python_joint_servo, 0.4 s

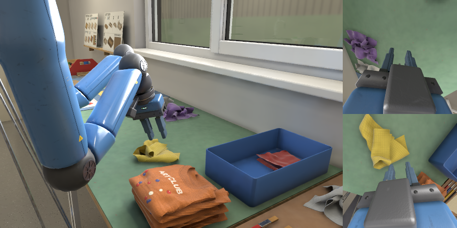R joints -38 4 122 -12 -110 -14, 421 -10 885, 32 -1 -95, 68 -69 24, 32. L joints 9 8 118 2 -108 -98, 507 271 886, 30 0 -95, -95 0 -30, 33. Torso joints 638. Base. Camera 41 -688 1209, 51 80 -32, 84 -54 0
right.servo_j([-0.656, 0.062, 2.128, -0.216, -1.924, -0.251])
right.gripper.move(0.032)
left.servo_j([0.150, 0.131, 2.052, 0.043, -1.884, -1.703])
left.gripper.move(0.033)
torso.move(0.638)
base.move(0.000, 0.000, 0.000)

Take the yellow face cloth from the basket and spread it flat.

right.servo_j([-0.561, 0.082, 2.110, -0.185, -1.911, -0.602])
